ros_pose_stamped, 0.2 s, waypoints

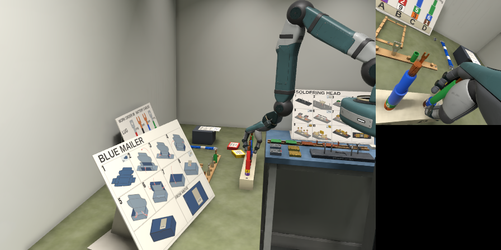R 418 -266 893, 9 4 -100, 69 -72 3, 25, tips 15 27 125, 24 67 125, 6 66 125. Base. Camera 657 1064 1339, 3 -97 -25, -100 -3 0
pose: {position: {x: 0.4176, y: -0.2661, z: 0.8932}, orientation: {x: -0.926, y: -0.374, z: -0.049, w: 0.004}}
gripper: {position: 0.0246}
thumb: {thumb_x: 0.0150, thumb_y: 0.0271, thumb_z: 0.1247}
index: {index_x: 0.0237, index_y: 0.0673, index_z: 0.1254}
middle: {middle_x: 0.0059, middle_y: 0.0660, middle_z: 0.1254}
base: {forward: 0.0000, left: 0.0000, turn_left: 0.000}

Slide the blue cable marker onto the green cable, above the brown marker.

pose: {position: {x: 0.4171, y: -0.2657, z: 0.8917}, orientation: {x: -0.926, y: -0.374, z: -0.049, w: 0.004}}
gripper: {position: 0.0291}
thumb: {thumb_x: 0.0151, thumb_y: 0.0245, thumb_z: 0.1246}
index: {index_x: 0.0237, index_y: 0.0692, index_z: 0.1253}
middle: {middle_x: 0.0059, middle_y: 0.0685, middle_z: 0.1253}
